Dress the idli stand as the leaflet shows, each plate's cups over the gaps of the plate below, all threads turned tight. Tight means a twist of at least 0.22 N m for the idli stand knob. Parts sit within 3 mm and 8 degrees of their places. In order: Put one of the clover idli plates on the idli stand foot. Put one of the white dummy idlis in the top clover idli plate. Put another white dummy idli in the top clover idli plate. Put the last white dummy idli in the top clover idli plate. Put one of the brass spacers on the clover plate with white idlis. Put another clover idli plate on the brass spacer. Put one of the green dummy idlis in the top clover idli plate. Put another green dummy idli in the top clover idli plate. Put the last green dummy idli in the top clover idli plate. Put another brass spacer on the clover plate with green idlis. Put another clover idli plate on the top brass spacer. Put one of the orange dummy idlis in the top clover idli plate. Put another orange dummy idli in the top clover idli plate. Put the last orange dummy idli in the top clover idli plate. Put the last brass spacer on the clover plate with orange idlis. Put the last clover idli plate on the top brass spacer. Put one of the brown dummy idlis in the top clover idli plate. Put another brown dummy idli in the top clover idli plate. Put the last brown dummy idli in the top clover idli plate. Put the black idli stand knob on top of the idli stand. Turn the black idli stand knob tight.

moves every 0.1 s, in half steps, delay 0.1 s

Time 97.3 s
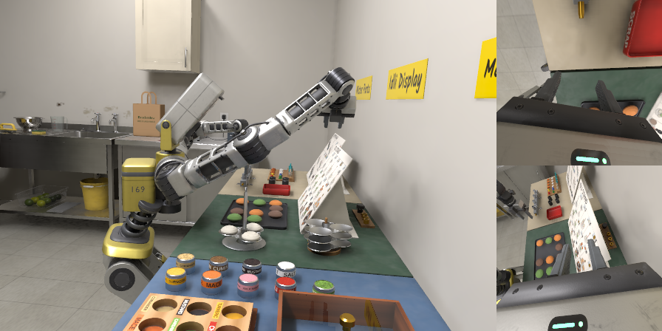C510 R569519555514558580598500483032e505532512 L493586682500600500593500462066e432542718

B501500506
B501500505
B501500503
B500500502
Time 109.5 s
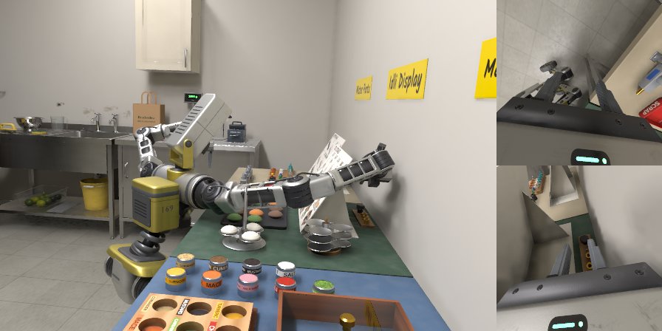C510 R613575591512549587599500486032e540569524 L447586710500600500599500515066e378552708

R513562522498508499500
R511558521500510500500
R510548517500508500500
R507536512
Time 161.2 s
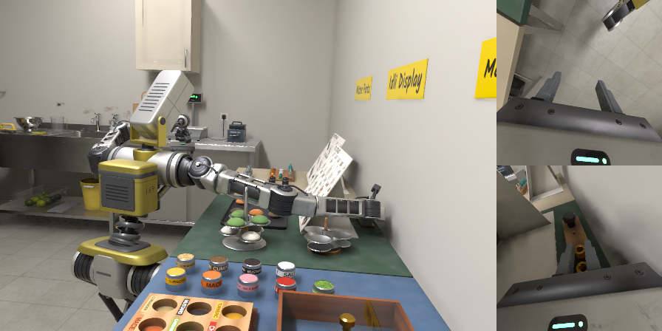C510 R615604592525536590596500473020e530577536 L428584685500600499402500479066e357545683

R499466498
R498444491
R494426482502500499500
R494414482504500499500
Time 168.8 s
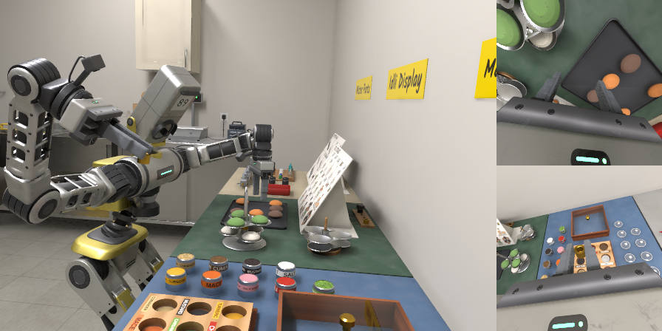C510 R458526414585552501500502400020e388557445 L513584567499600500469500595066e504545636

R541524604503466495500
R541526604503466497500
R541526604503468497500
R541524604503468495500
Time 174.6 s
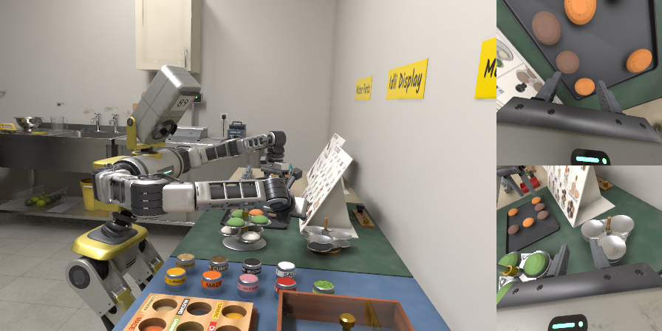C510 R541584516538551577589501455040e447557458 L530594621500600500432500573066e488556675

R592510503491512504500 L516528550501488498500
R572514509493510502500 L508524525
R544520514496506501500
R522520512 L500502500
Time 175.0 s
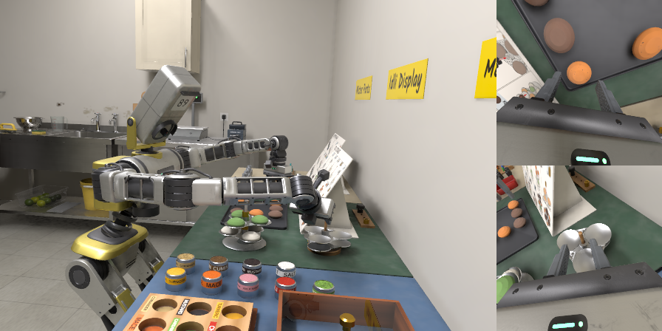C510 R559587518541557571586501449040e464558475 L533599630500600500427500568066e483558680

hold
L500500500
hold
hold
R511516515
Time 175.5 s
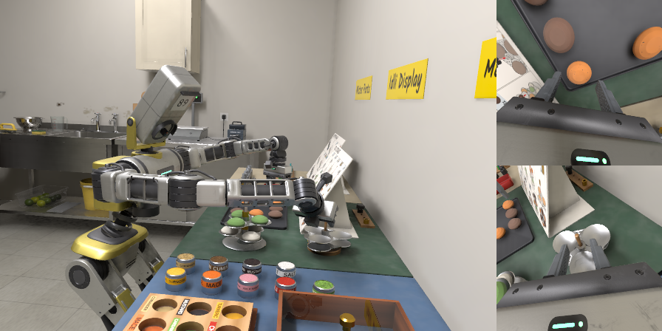C510 R560588519542557571586500449040e465558477 L533599630500600500427500568066e483558680

R517530529
R515538529
R511534515498500499500
R504522507
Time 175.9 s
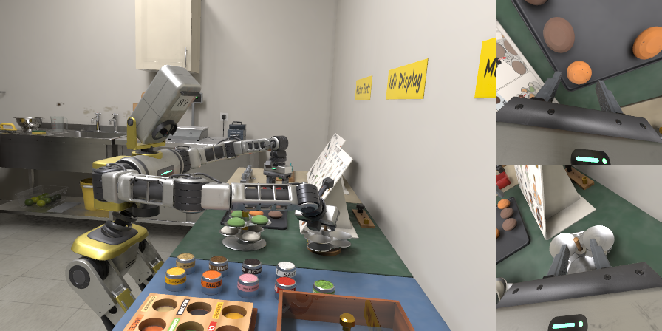C510 R562593523542557571586500449040e467561480 L533599630500600500427500568066e483558680

hold
hold
hold
R500500500500500500460
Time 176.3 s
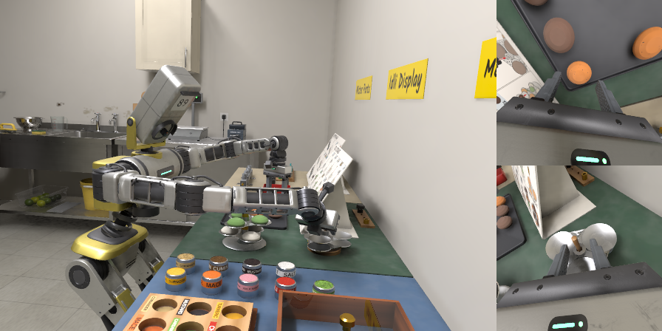C510 R563596524542558570586500449040e468562481 L533599630500600500427500568066e483558680

hold
hold
hold
R500496500
R500476500
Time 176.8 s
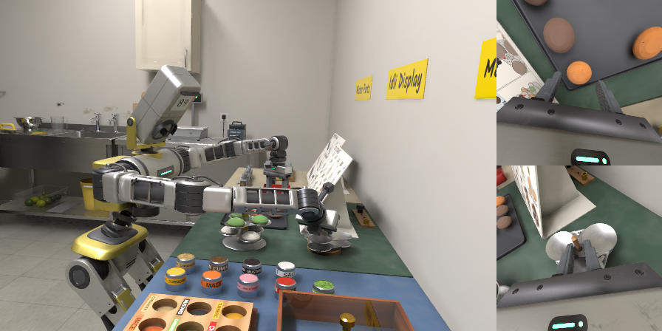C510 R563596524542558570586500449020e468562481 L533599630500600500427500568066e483558680

R500452500
R500430500
R498418499
R484412504500492500500
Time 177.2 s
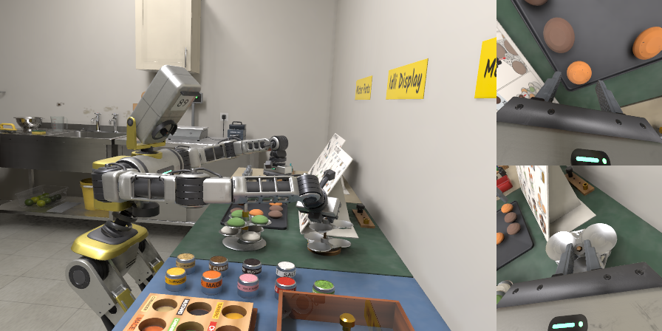C510 R563585524542558570586500449020e468558482 L533599630500600500427500568066e483558680

R465416507500484500500
R442438510502474501500
R423460509502466501500
R417474509500464500500e472484464
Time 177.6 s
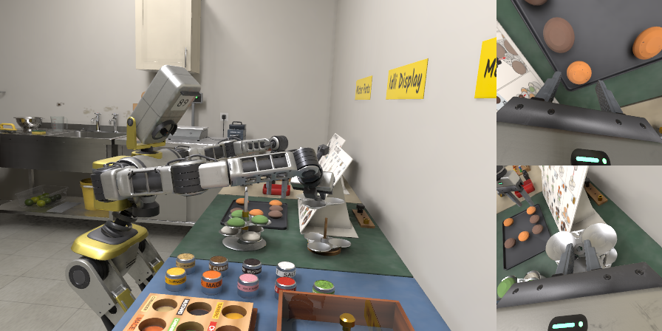C510 R551569526528558577594500465020e465550479 L533599630500600500427500568066e483558680

R414474513501462498500e474486466
R412476512500462500500e478492472
R415476511500462500500e481492478
R415474509500462500500e484488483
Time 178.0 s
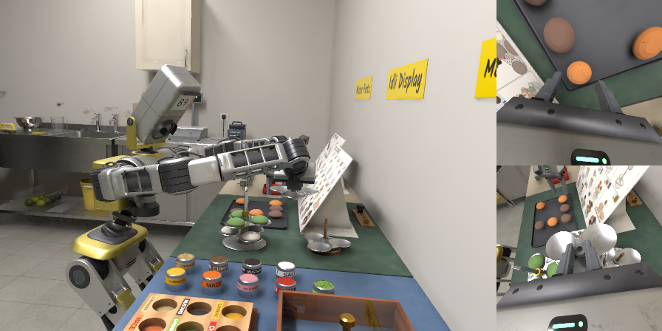C510 R533563528507558581600499492020e459547472 L533599630500600500427500568066e483558680

R415474509502462501500
R413474508502462501500
R415476509499462502500
R419478508499464502500
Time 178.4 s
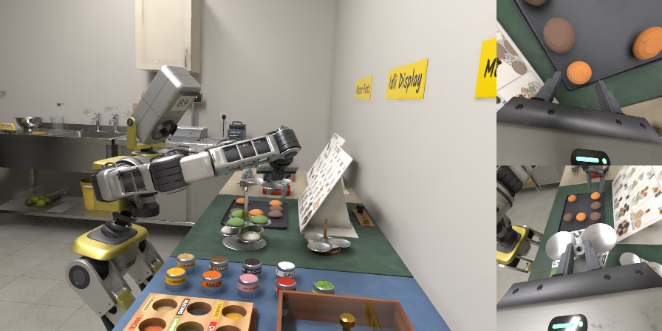C510 R516558530487558581599499517020e456546469 L533599630500600500427500568066e483558680

R426484507500466500500
R443502504500474500500
R464518503502484501500
R485522500
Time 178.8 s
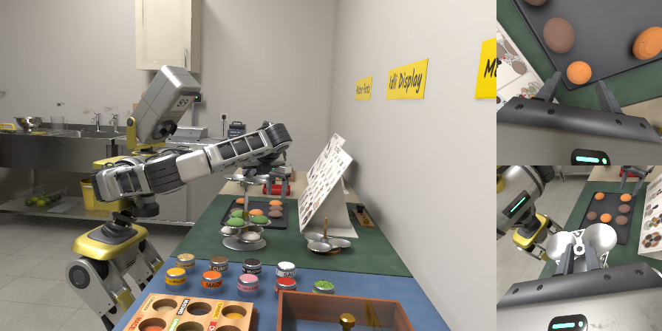C510 R501558531468558575592500539020e453546466 L533599630500600500427500568066e483558680

R496518499e497502495
R500516500
R500516500
hold
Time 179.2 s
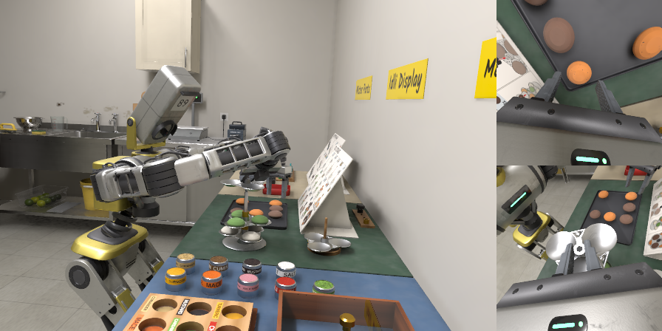C510 R501561531468557576592500539020e453548465 L533599630500600500427500568066e483558680

hold
hold
R502514501
R502528501
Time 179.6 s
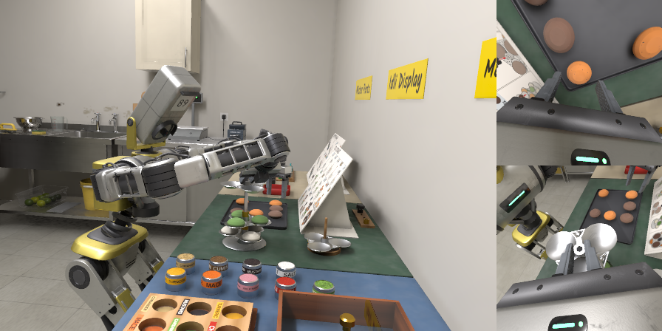C510 R501562531468557576592500539020e453548465 L533599630500600500427500568066e483558680

R500538500
R500544500
R501554498
R501558498
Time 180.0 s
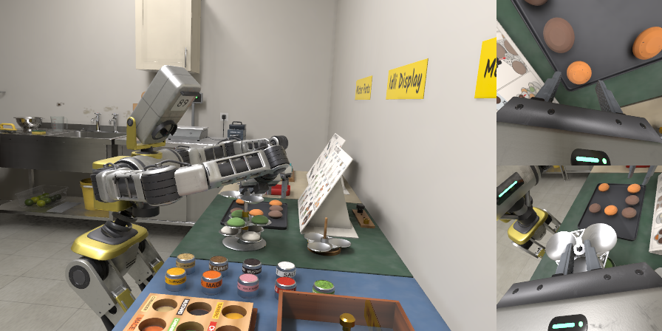C510 R501573531468557576592500539020e452553463 L533599630500600500427500568066e483558680

R501546498
R501528498
hold
R501502498
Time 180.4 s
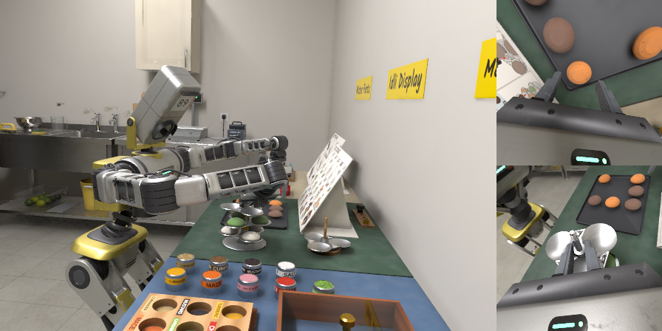C510 R501580531468557576592500539020e452556462 L533599630500600500427500568066e483558680

hold
hold
R500500500498500499512
hold
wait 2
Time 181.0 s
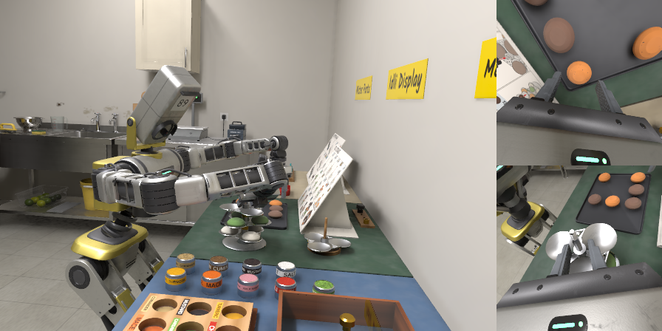C510 R501580531468558575592500539032e452556462 L533599630500600500427500568066e483558680

R504490491
R513476474e503484505
R513464452500504500500e491480496
R509458428502512501500e475482483
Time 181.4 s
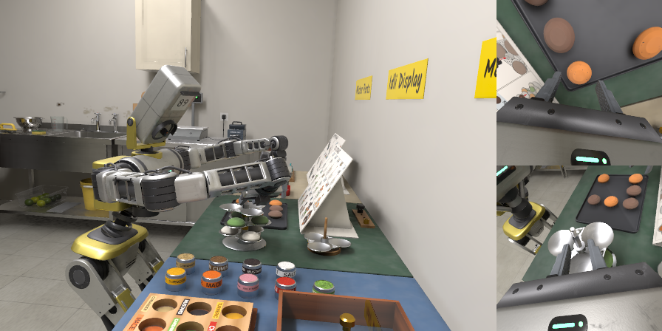C510 R503576527468558575592500539032e452555463 L533599630500600500427500568066e483558680

R500464413502524499500
R486478410502532499500
R479488416502534499500 L500508500
R481494429502530499500 L500528500
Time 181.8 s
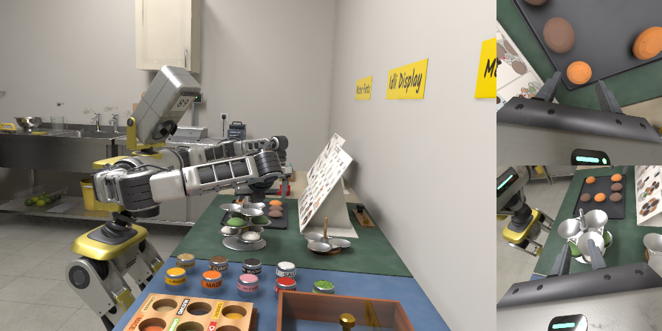C510 R501570509484556581598498520032e442553456 L533599630500600500427500568066e483558680

R487494445500524500500 L500540500
R492494461500516500500 L502538501
R493496478500510500500 L502526501
R496500491500504500500 L500512500
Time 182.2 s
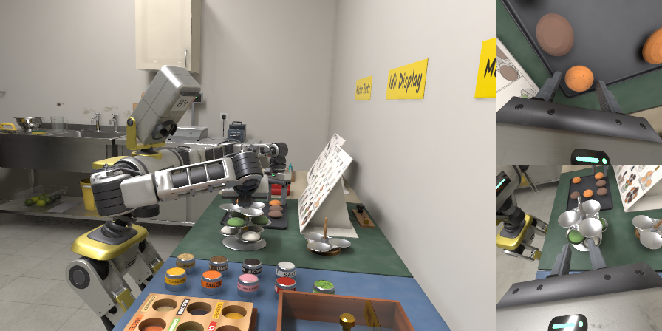C510 R499569498498556583600498504032e430554449 L534606630500600500427500568066e482560681

hold
hold
hold
L500500500500500500494
hold
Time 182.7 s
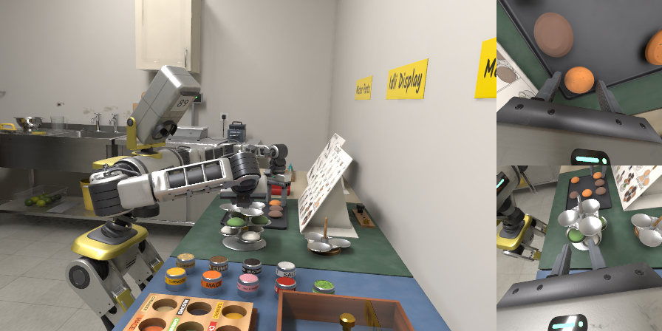C510 R498569497499556583600498503032e429555449 L534607630500600500427500568066e482561681

L500500500500500500494
hold
L500500500500500500494
hold
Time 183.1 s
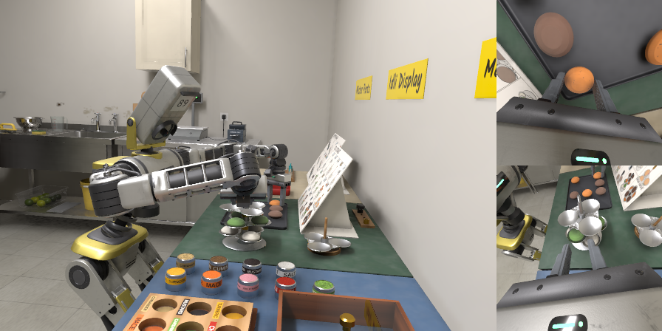C510 R498569497499556583600498503032e429555449 L534607630500600500427500568053e482561681

L500500500500500500494
hold
R499498489500504500500 L500486500
R493496471502512501500 L501462498
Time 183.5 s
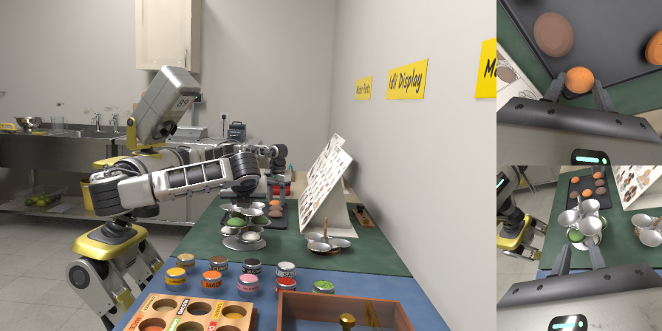C510 R498569497499556583600498503032e428555448 L533607630500600500427500568050e482560681

R487494447502522499500 L490446481500502500500
R480492425502532499500e435502481 L475442452500506500500
R478490411502536499500 L461450428500510500500
R476490409503538497500 L455462412500512500500
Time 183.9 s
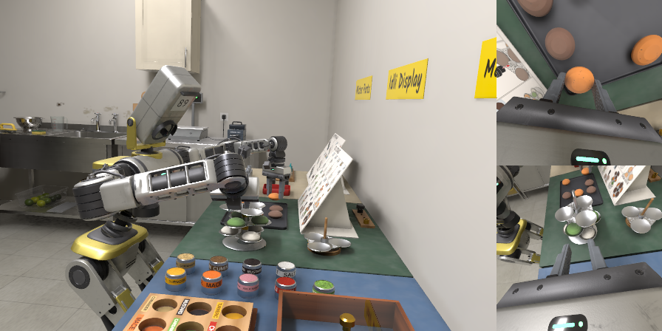C510 R496567486512555583599498487032e419555446 L531597625500600500428500570050e484558679

R477492407502538499500 L452474407499514502500e537476454
R477490407502538499500 L451476404499514502500e536470449
R477490407502538499500 L451476404500514500500
R477490405502538499500 L451476404500514500500
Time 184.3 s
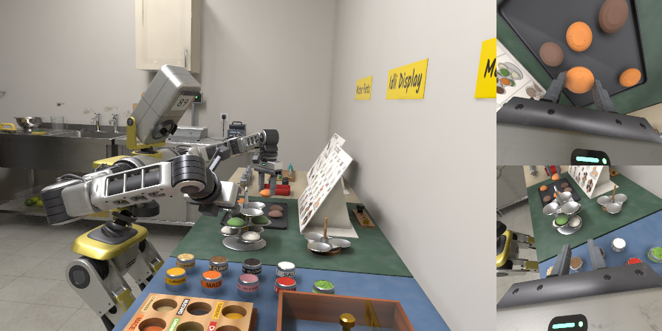C510 R490565463539552576590496456032e402558443 L519590603500600500436500577050e494551666

R477490405501538498500 L451476404499514502500
R475490405501538498500 L451476404498512501500
R475490405502538499500 L451476404498512499500
R475490405502538499500 L451474404500514500500e521466412
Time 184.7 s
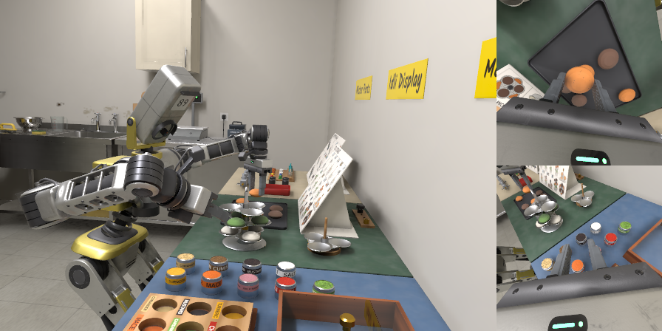C510 R485563445558551564576496435032e395560444 L510585584500600500444500583050e500547654

R476490403502538499500 L451474404500514500500e514464408
R474490402502538499500 L451476404500514500500
R477492413502534499500 L453476403498514499500
R482494433501526498500 L453476403498514501500
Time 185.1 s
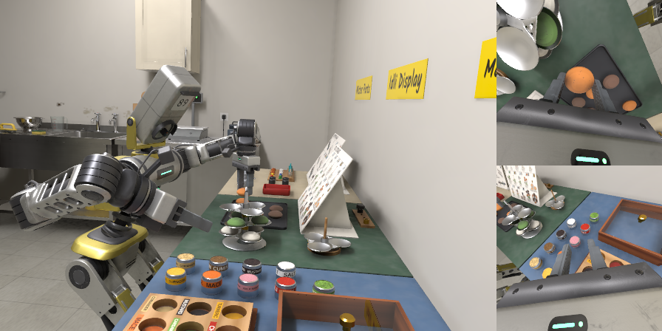C510 R479561421576549543551497414032e390561444 L498579561500600501454499589050e503539628

R488496460500516500500 L460478401498514499500
R494498484500508500500 L469482397500514500500
L483498407500512500500
R502502501 L497524431498508499500
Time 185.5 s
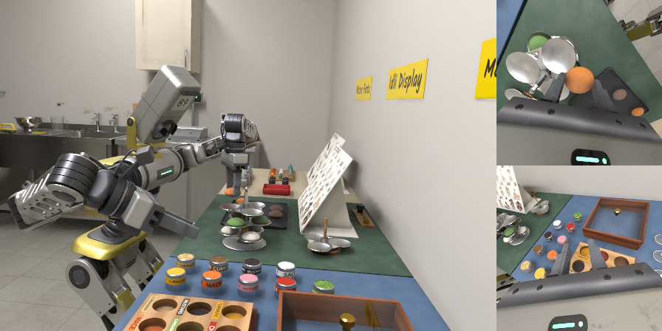C510 R477560414580548536542497409032e389561444 L490575541500600501462499593050e501536610

L504538460498504499500
L504536485
L501522498
L501510502
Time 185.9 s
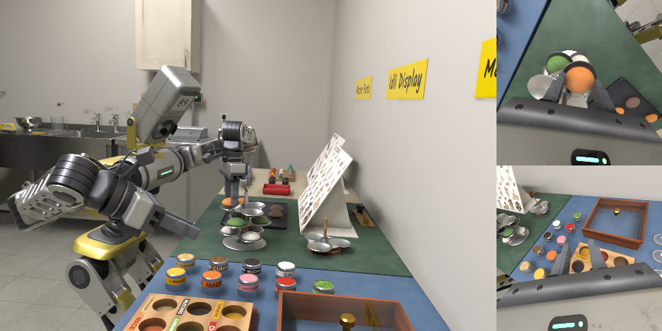C510 R477560414580548535542497409032e389561444 L490581531500600500466500594050e499539601

hold
hold
hold
L500500500500500500516
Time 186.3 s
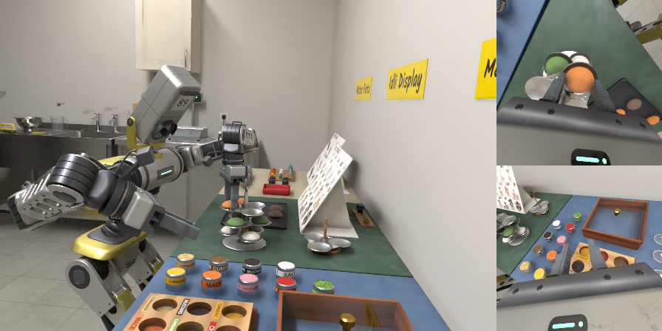C510 R477560414580548535542497409032e389561444 L490582531500600500466500594050e500539602

hold
hold
hold
R497498489500504500500 L500488500
R490496468500512500500 L499464502
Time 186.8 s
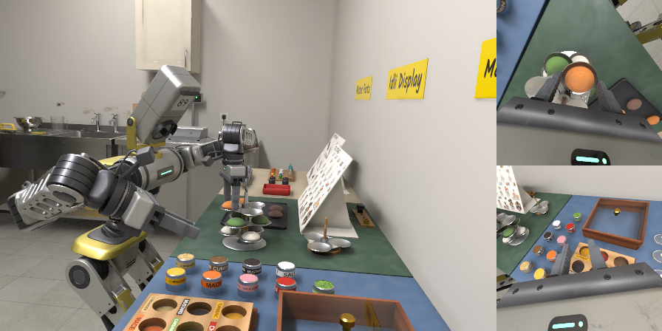C510 R477560414580548535542497409032e389561444 L490582531500600500466500594066e500539602

R482494444502522499500 L498458522
R476492419502530499500 L493472558500496500500e508480556
R473490406502536499500 L496492588500492500500
R473488404502538499500 L500508601500490500500
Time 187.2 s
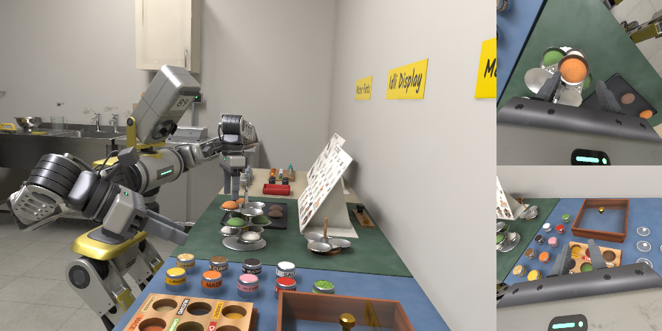C510 R473559399586547521525498403032e391560444 L489575540500600500464500593066e501535612

R474490410502536499500 L506518605500490500500
R477492422501530498500 L508522605501490502500
R482494442501522498500 L510524604501490502500
R489496462500516500500 L513524602502490501500
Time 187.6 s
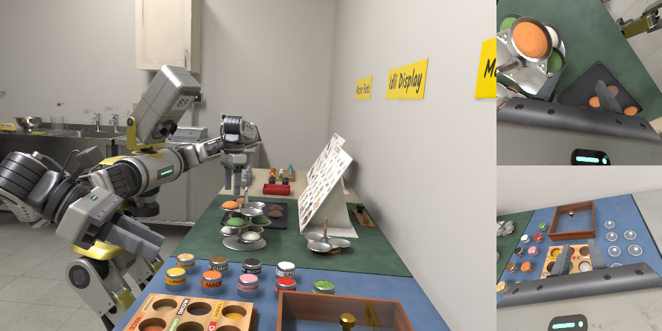C510 R468557383589546502503500400032e394558444 L490578559500600499458501591066e503538629

R495498480 L512524604502490501500e482524607
R498500491500504500500 L512524604502490501500e472524606
L513524602500490500500e464532604
L513524602500490500500e455534600
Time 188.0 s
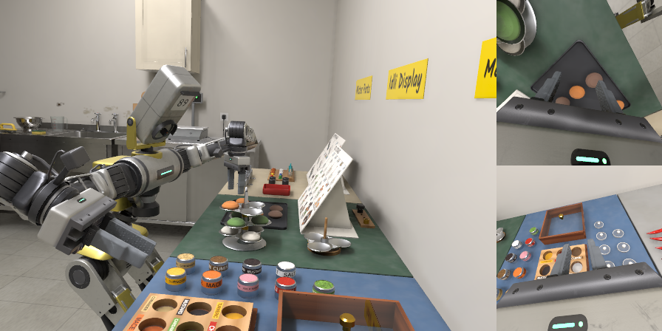C510 R466556377589546496495500400032e397557444 L493583582500600500451500587066e500544652

L513524602502490501500e446534597
Re496496501 L513524602502490501500e437536591
L513524602502490501500e428536587
R499498502 L513524602500490500500
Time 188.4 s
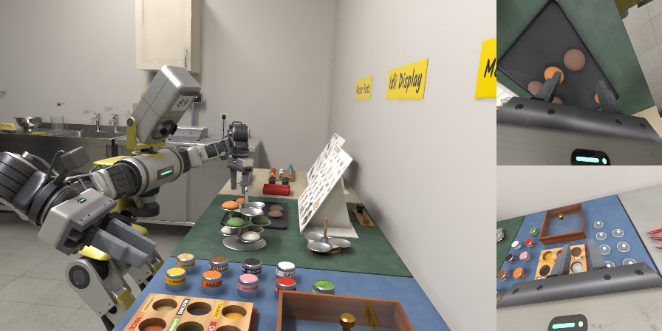C510 R466557377589546496495500400032e396557444 L495589605500600500444500583066e488552674

L511524600500492500500
L510524596502492501500
L509526575502492501500
L506528547
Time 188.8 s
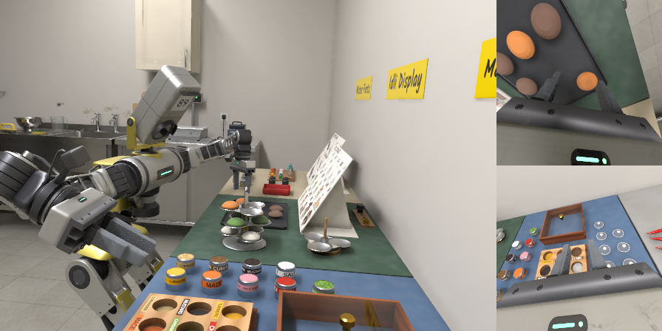C510 R466556378589546496495500400032e396557444 L498595629500600500438500579066e466561692

L504522524
L502512509501498498500
hold
hold
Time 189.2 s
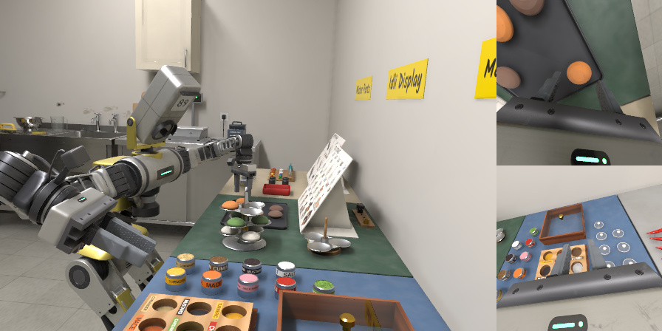C510 R466556378589546496495500400032e396557444 L499599633500600500437500578066e462562693

hold
L500518500
L500536500
L500540500
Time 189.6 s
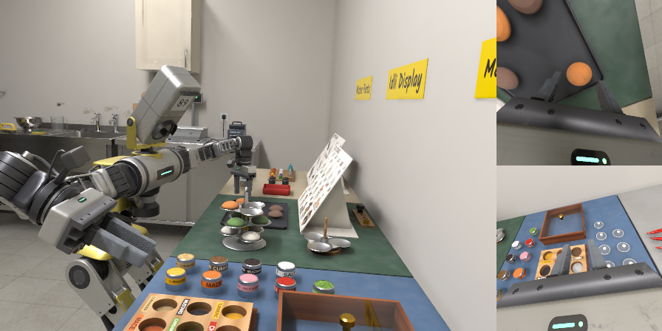C510 R466556378589546496495500400032e396557444 L499603633500600500437500578066e462563694

L502532501
L502518501
hold
hold
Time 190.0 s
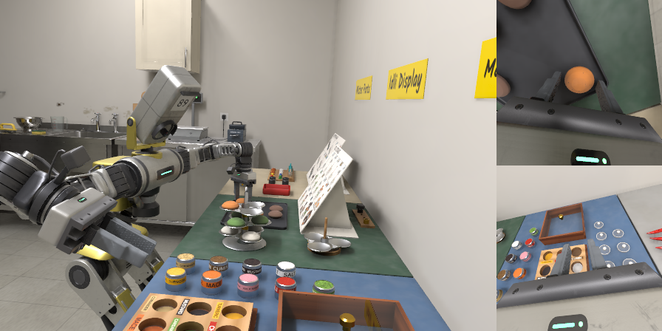C510 R466556378589546496495500400032e396557444 L499607633500600500437500578066e461564694

hold
L500500500500500500494
hold
L500500500500500500494
hold
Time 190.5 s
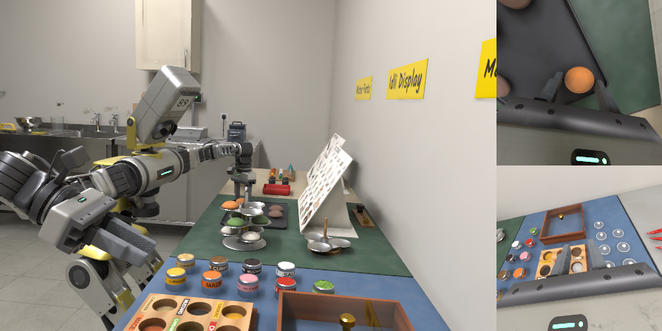C510 R466556378589546496495500400032e396557444 L499607633500600500437500578056e461564694

L500500500500500500494
hold
L500500500500500500494
hold
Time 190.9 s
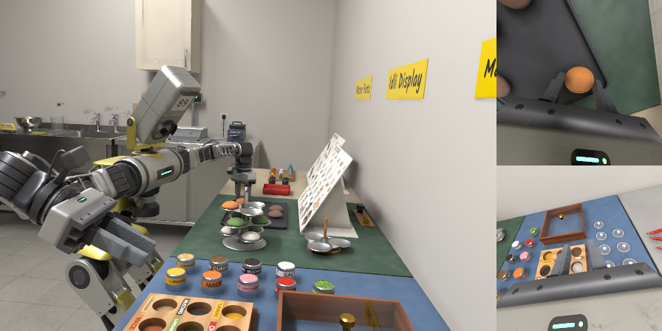C510 R466556378589546496495500400032e396557444 L499607633500600500437500578052e461564694

L500488500
L499464498
L501446480
L504442452500496500500
